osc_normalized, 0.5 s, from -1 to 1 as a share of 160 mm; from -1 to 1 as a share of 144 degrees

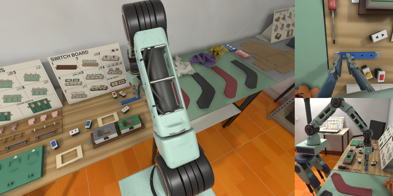R 562 -59 48, 0 0 -100, -30 96 0, 16. Base. Camera -8 106 687, 60 -25 -76, -38 -93 0

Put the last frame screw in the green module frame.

[0.003, -0.002, -0.082, 0.000, 0.000, 0.000, 0.76, 0.000, 0.000, 0.000]
